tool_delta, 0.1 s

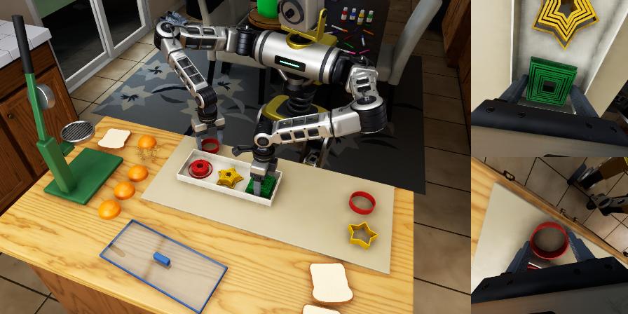R -102 871 974, 0 100 0, 91 0 41, 70. L 81 868 778, 0 100 0, 35 0 93, 82. Base. Camera 1843, 0 69 72, 100 1 0

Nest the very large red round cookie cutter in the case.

R500500496500500500489 L500500497500500500508 B500500500
